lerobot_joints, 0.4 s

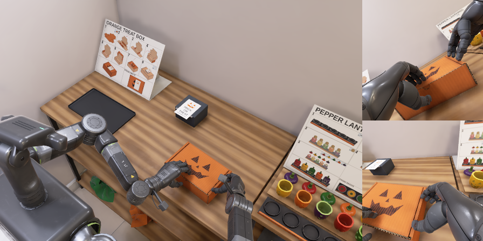R joints 100 69 -119 98 110 -16 34, 531 -275 882, 5 68 -73, 99 -13 -5, 59, tips 16 9 125, 21 84 126, 4 84 126, -13 84 122, -27 87 109. L joints 79 -1 -109 100 -1 -91 113, 473 -141 869, 58 -18 -80, -80 6 -59, 37, tips 15 -20 125, 21 -74 125, 4 -72 125, -12 -74 121, -28 -76 109. Torso joints 259. Base. Camera -78 -559 1958, 53 42 -74, 61 -79 -1
{"right_j1.pos": 99.6, "right_j2.pos": 68.6, "right_j3.pos": -118.8, "right_j4.pos": 98.0, "right_j5.pos": 110.2, "right_j6.pos": -15.5, "right_j7.pos": 34.4, "right_grip.pos": 62, "right_thumb_x.pos": 15.6, "right_thumb_y.pos": 9.3, "right_thumb_z.pos": 124.7, "right_index_x.pos": 21.0, "right_index_y.pos": 83.6, "right_index_z.pos": 126.1, "right_middle_x.pos": 3.8, "right_middle_y.pos": 83.9, "right_middle_z.pos": 125.5, "right_ring_x.pos": -12.6, "right_ring_y.pos": 84.1, "right_ring_z.pos": 121.6, "right_little_x.pos": -27.1, "right_little_y.pos": 86.6, "right_little_z.pos": 109.2, "left_j1.pos": 79.1, "left_j2.pos": -0.8, "left_j3.pos": -109.3, "left_j4.pos": 100.4, "left_j5.pos": -1.5, "left_j6.pos": -90.9, "left_j7.pos": 113.0, "left_grip.pos": 39, "left_thumb_x.pos": 14.9, "left_thumb_y.pos": -20.4, "left_thumb_z.pos": 124.8, "left_index_x.pos": 21.2, "left_index_y.pos": -73.7, "left_index_z.pos": 125.5, "left_middle_x.pos": 4.4, "left_middle_y.pos": -71.8, "left_middle_z.pos": 125.1, "left_ring_x.pos": -12.3, "left_ring_y.pos": -73.9, "left_ring_z.pos": 121.4, "left_little_x.pos": -27.5, "left_little_y.pos": -76.3, "left_little_z.pos": 109.4, "t1.pos": 259.4, "forward.pos": 0.0, "left.pos": 0.0, "turn_left.pos": 0.0}

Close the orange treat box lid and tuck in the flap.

{"right_j1.pos": 103.6, "right_j2.pos": 70.3, "right_j3.pos": -119.8, "right_j4.pos": 99.8, "right_j5.pos": 107.5, "right_j6.pos": -18.6, "right_j7.pos": 37.0, "right_grip.pos": 53, "right_thumb_x.pos": 14.9, "right_thumb_y.pos": 13.5, "right_thumb_z.pos": 124.2, "right_index_x.pos": 21.2, "right_index_y.pos": 81.8, "right_index_z.pos": 125.0, "right_middle_x.pos": 3.8, "right_middle_y.pos": 81.9, "right_middle_z.pos": 124.5, "right_ring_x.pos": -12.6, "right_ring_y.pos": 84.3, "right_ring_z.pos": 121.7, "right_little_x.pos": -27.1, "right_little_y.pos": 86.6, "right_little_z.pos": 109.2, "left_j1.pos": 79.1, "left_j2.pos": -0.6, "left_j3.pos": -109.2, "left_j4.pos": 100.6, "left_j5.pos": -1.4, "left_j6.pos": -90.9, "left_j7.pos": 113.0, "left_grip.pos": 40, "left_thumb_x.pos": 15.0, "left_thumb_y.pos": -20.2, "left_thumb_z.pos": 124.8, "left_index_x.pos": 21.2, "left_index_y.pos": -73.3, "left_index_z.pos": 126.1, "left_middle_x.pos": 4.5, "left_middle_y.pos": -72.7, "left_middle_z.pos": 125.0, "left_ring_x.pos": -12.2, "left_ring_y.pos": -74.1, "left_ring_z.pos": 121.3, "left_little_x.pos": -27.6, "left_little_y.pos": -76.1, "left_little_z.pos": 109.4, "t1.pos": 258.8, "forward.pos": 0.1, "left.pos": 0.0, "turn_left.pos": 0.0}
